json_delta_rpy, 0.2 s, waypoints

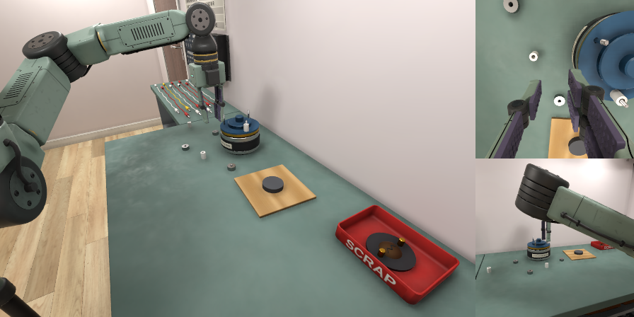R 712 56 146, 1 0 -100, 95 -30 1, 30. Base. Camera 319 -465 403, 58 61 -54, 71 -70 -4

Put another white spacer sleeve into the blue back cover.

{"arm": {"position": {"x": -33.1, "y": 25.1, "z": -70.1}, "rotation": {"roll": -0.2, "pitch": 0.7, "yaw": 0.5}}, "base": {"forward": -0.2, "left": 0.0, "turn_left": 0.0}}
